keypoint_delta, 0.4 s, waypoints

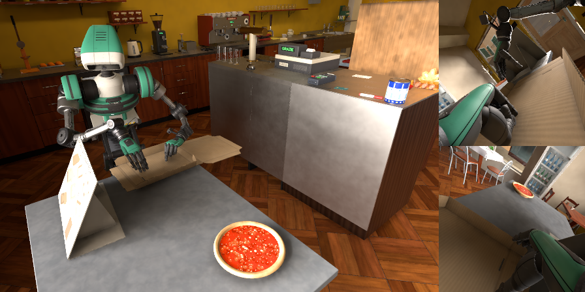R -398 671 1147, 13 99 5, 63 -5 -77, 96, tips 15 -12 123, 21 106 124, 4 106 125, -13 107 121, -28 104 102. L -304 741 1305, -25 81 -54, 34 59 73, 0, tips 21 -44 80, 17 -49 125, 6 -44 74, -10 -40 66, -22 -39 59. Base. Camera 1532, -1 46 89, 100 3 0

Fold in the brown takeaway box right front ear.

R505528439475505471483499478t500500500i500500500m500500501r500499500l500500500 L500509498500502503500502503t501500500i500502499m500500500r500500500l500500500 B500500500
